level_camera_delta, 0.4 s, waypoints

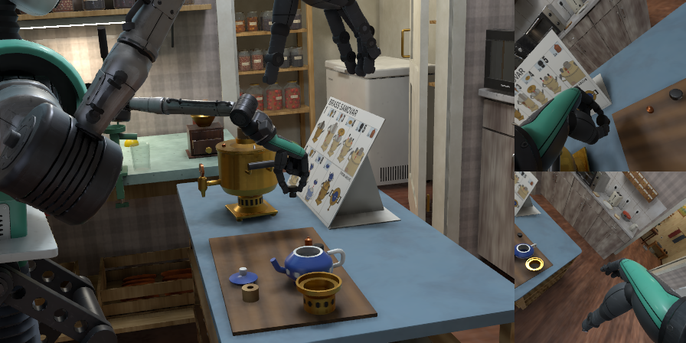R 65 78 752, 0 100 0, 91 -1 42, 96, tips 15 -12 123, 21 106 124, 4 106 125, -13 107 122, -28 104 102. L 62 425 1419, 0 100 0, -96 0 -27, 10, tips 15 -30 124, 15 -64 126, 7 -45 63, -10 -42 57, -22 -42 51. Base. Camera 546, -1 26 97, 100 5 0

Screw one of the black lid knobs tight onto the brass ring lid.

R500500500 L470422542500499500490t500492498i501508497m500500499r499500500l500500500 B500500500
